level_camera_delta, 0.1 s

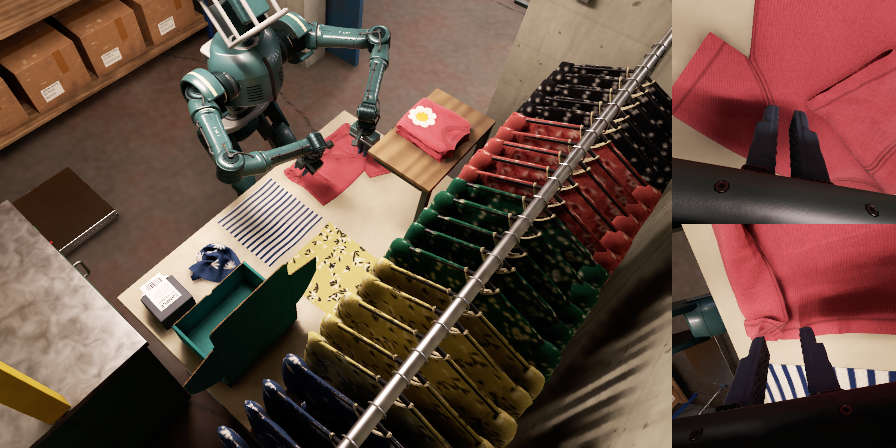R -89 1431 1153, -27 93 23, 70 36 -61, 28. L 144 1448 1256, 0 100 0, -76 0 65, 12. Base. Camera 1501, 2 84 54, 100 -3 0

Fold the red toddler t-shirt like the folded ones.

R528503476492500491500 L524500489500500500516 B500500500
